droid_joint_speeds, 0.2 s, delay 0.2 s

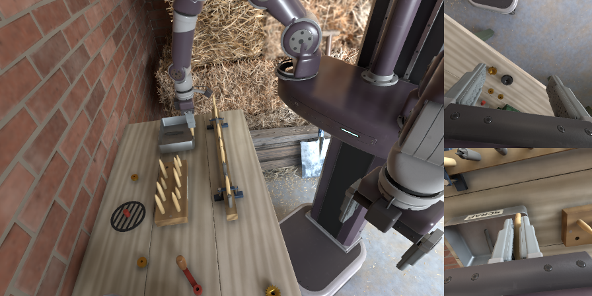R joints 45 39 30 93 1 18 -18, 330 -452 125, 0 1 -100, 46 89 1, 12. L joints 12 6 22 127 0 24 -12, 322 245 274, 0 0 -100, 0 100 0, 94. Torso joints 806. Base. Camera 624 290 684, -37 -65 -67, -83 56 -9

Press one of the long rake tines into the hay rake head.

[0.64, 0.00, -0.02, -0.02, -0.01, 0.04, -0.63, 1.00, 0.00, 0.00, 0.00, 0.00, 0.00, 0.00, 0.00, 0.00, 0.000, 0.000, 0.000, 0.00]
